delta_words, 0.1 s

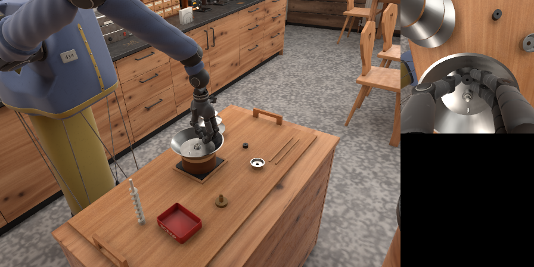R -40 728 1073, 1 100 0, 71 0 -71, 17, tips 0 -23 177, 15 15 178, -15 16 179. Base. Camera 863, -4 55 83, 100 8 0

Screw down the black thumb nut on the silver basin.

R down 1 away 1 cw 12 close 17t500509497i500499499m500497498 B500500500
